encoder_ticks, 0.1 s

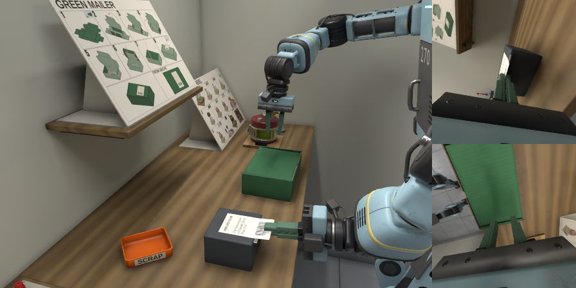R joints 91 21 -105 85 83 -72 -23, 480 -94 905, 3 0 -100, 100 -3 3, 28. L joints 56 56 -119 99 -59 -78 51, 413 347 829, 99 1 -10, -10 0 -99, 0. Torso joints 514. Base. Camera 325 967 1286, 30 -88 -38, -95 -32 -2
3086,2291,859,3013,2994,1232,1788,28,2681,2684,696,3177,1371,1164,2628,0,514,0,0,2048

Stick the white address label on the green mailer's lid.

3088,2292,859,3017,2993,1232,1791,28,2697,2721,699,3239,1376,1173,2597,0,514,0,0,2048
